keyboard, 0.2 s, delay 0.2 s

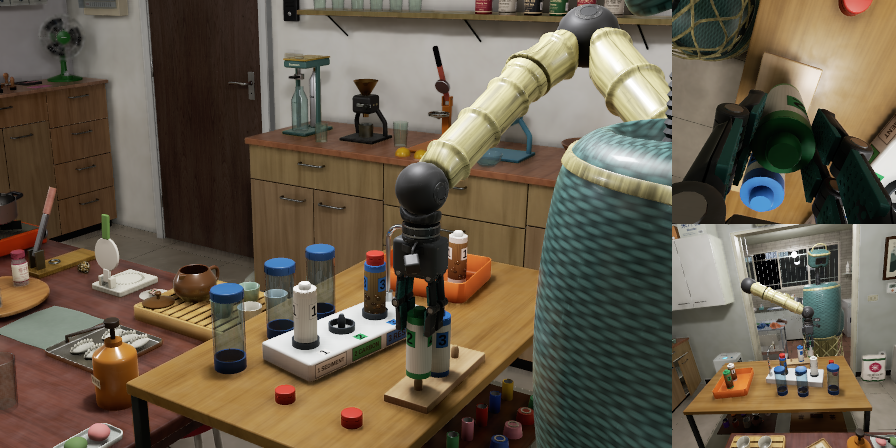R 138 578 1320, 0 100 0, -84 0 55, 40. Base. Camera 1616, 0 29 96, 100 1 0

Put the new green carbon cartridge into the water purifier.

> a19 r14 w28 x40
